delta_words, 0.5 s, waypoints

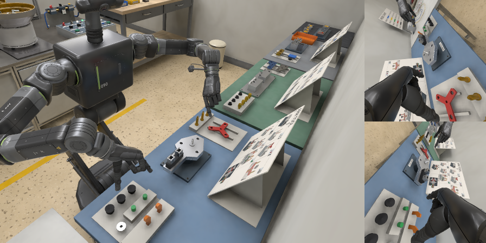R -105 616 466, 27 91 -33, 78 0 63, 70, tips 15 -11 123, 15 104 124, 6 44 74, -10 40 66, -21 39 60. L 187 617 874, 39 91 -15, 35 0 94, 70, tips 15 11 123, 15 -104 124, 6 -43 74, -10 -40 66, -21 -39 60. Base. Camera 1613, 5 63 78, 100 -7 0

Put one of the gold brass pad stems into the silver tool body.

R away 1 close 33t500523501i500475501m500500500r500500500l500500500 L left 6 down 22 away 83 tipaway 1 ccw 8 tipleft 1 close 33t500477501i500525501m500500500r500500500l500500500 B500500500
